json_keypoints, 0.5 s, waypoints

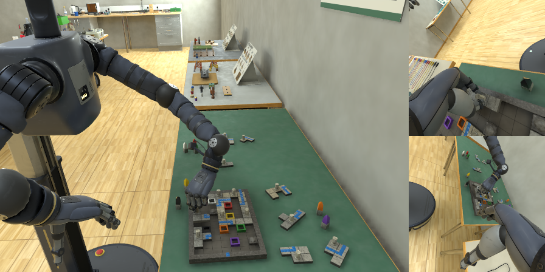R 250 -453 271, 1 0 -100, 50 86 0, 96, tips 15 -12 123, 21 106 124, 4 106 125, -13 107 122, -28 104 102. L 462 -123 68, 0 -2 -100, 62 79 -2, 2, tips 15 -34 124, 17 -58 126, 7 -45 63, -10 -42 56, -22 -42 51. Base. Camera 522 -896 732, -3 89 -46, 100 2 -3
{"right": {"points": [249.3, -452.3, 391.2, 220.7, -502.7, 271.2, 279.1, -402.5, 271.2], "thumb": [15.1, -12.1, 123.0], "index": [21.1, 105.7, 124.2], "middle": [4.0, 106.4, 125.3], "ring": [-12.5, 106.8, 121.6], "little": [-28.1, 104.4, 102.2]}, "left": {"points": [462.5, -120.8, 188.1, 468.8, -114.3, 67.9, 455.1, -131.6, 68.3], "thumb": [15.5, -34.5, 123.7], "index": [16.6, -58.0, 125.5], "middle": [6.7, -44.9, 62.7], "ring": [-10.4, -42.1, 56.1], "little": [-21.9, -41.6, 51.0]}, "base": [0.0, 0.0, 0.000]}

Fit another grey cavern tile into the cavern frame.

{"right": {"points": [249.1, -451.1, 391.7, 220.5, -501.5, 271.7, 278.9, -401.3, 271.8], "thumb": [14.9, -12.0, 123.1], "index": [21.1, 105.6, 124.2], "middle": [3.9, 106.3, 125.3], "ring": [-12.6, 106.7, 121.6], "little": [-28.2, 104.3, 102.2]}, "left": {"points": [462.7, -120.9, 177.8, 469.1, -114.8, 57.8, 456.5, -130.4, 58.0], "thumb": [17.3, -50.4, 118.0], "index": [18.8, -41.3, 119.3], "middle": [6.7, -44.9, 62.6], "ring": [-10.2, -41.9, 56.2], "little": [-21.4, -41.5, 50.9]}}
